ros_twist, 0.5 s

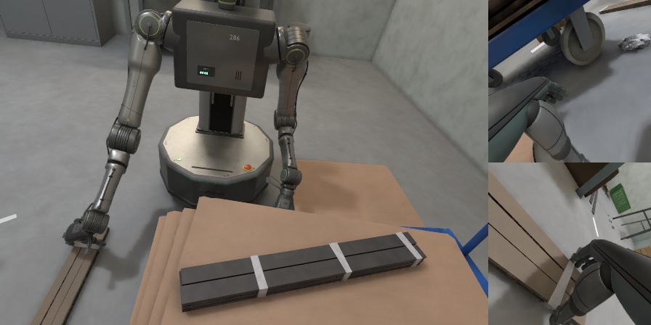R 520 -468 36, -33 5 -94, 3 -100 -7, 105, tips 18 -7 149, 25 116 149, 5 116 149, -15 118 145, -33 118 125. L 354 305 77, 4 -11 -99, -100 7 -5, 114, tips 18 19 144, 25 -131 145, 5 -131 146, -15 -132 141, -33 -127 120. Camera 1204 98 1125, -77 3 -63, -5 99 12

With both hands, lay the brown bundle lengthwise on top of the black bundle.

right_twist: {linear: {x: 0.000, y: 0.000, z: -0.010}, angular: {x: 0.00, y: 0.00, z: 0.00}}
right_gripper: {position: 0.080}
right_thumb: {thumb_x: 0.001, thumb_y: 0.034, thumb_z: 0.002}
right_index: {index_x: 0.000, index_y: -0.020, index_z: 0.002}
right_middle: {middle_x: 0.000, middle_y: -0.010, middle_z: 0.000}
right_ring: {ring_x: 0.000, ring_y: -0.012, ring_z: 0.000}
right_little: {little_x: 0.000, little_y: -0.012, little_z: 0.005}
left_twist: {linear: {x: 0.000, y: 0.000, z: 0.000}, angular: {x: 0.00, y: 0.00, z: 0.00}}
left_gripper: {position: 0.114}
left_thumb: {thumb_x: 0.000, thumb_y: 0.000, thumb_z: 0.000}
left_index: {index_x: 0.000, index_y: 0.000, index_z: 0.000}
left_middle: {middle_x: 0.000, middle_y: 0.000, middle_z: 0.000}
left_ring: {ring_x: 0.000, ring_y: 0.000, ring_z: 0.000}
left_little: {little_x: 0.000, little_y: 0.000, little_z: 0.000}
